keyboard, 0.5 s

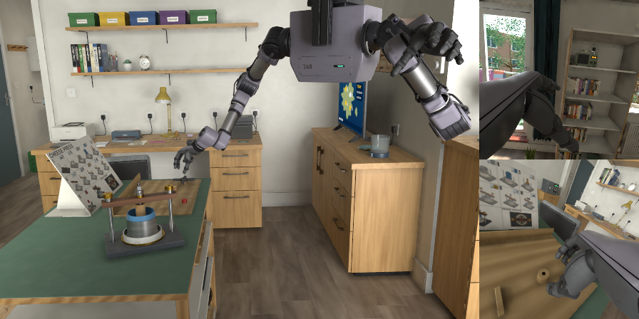R -289 493 1839, -33 94 -8, -62 -15 77, 50, tips 15 14 124, 23 79 126, 5 79 125, -11 40 66, -27 38 59. L 354 9 839, -60 59 -54, -35 42 84, 96, tips 15 12 123, 26 -105 124, 5 -106 125, -16 -106 122, -40 -102 103. Base. Camera 607, -1 24 97, 100 2 0

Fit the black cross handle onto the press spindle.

R> a2 f40 w92 k2 q6 l8
